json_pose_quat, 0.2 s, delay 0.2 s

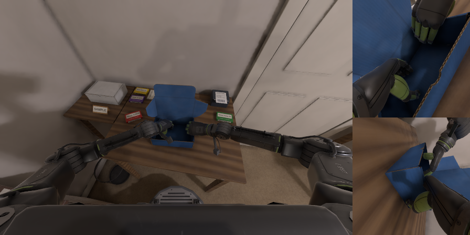R 475 -100 789, 56 7 -83, 2 100 9, 6, tips 16 36 123, 21 58 123, 4 58 124, -12 58 121, -28 61 110. L 470 56 780, 9 1 -100, -83 55 -7, 57, tips 16 -10 124, 21 -83 126, 4 -83 125, -13 -83 122, -28 -85 110. Base. Head 0 52. Camera 94 1 1413, 62 0 -79, 0 -100 0
{"right": {"position": [0.475, -0.100, 0.789], "rotation": [0.291, 0.021, 0.955, 0.042], "gripper": 0.006, "thumb": [0.016, 0.036, 0.123], "index": [0.021, 0.058, 0.123], "middle": [0.004, 0.058, 0.124], "ring": [-0.012, 0.058, 0.121], "little": [-0.028, 0.061, 0.110]}, "left": {"position": [0.470, 0.056, 0.780], "rotation": [0.043, -0.476, 0.878, -0.017], "gripper": 0.057, "thumb": [0.016, -0.010, 0.124], "index": [0.021, -0.083, 0.126], "middle": [0.004, -0.083, 0.125], "ring": [-0.013, -0.083, 0.122], "little": [-0.028, -0.085, 0.110]}, "base": [0.000, 0.000, 0.000], "head": [-0.001, 0.909]}

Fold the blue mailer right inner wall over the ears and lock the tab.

{"right": {"position": [0.460, -0.101, 0.841], "rotation": [0.252, 0.031, 0.966, 0.041], "gripper": 0.023, "thumb": [0.015, 0.027, 0.123], "index": [0.021, 0.069, 0.124], "middle": [0.004, 0.068, 0.124], "ring": [-0.012, 0.067, 0.121], "little": [-0.028, 0.069, 0.110]}, "left": {"position": [0.468, 0.057, 0.764], "rotation": [0.047, -0.479, 0.876, -0.025], "gripper": 0.043, "thumb": [0.022, -0.019, 0.124], "ring": [-0.013, -0.084, 0.122]}}
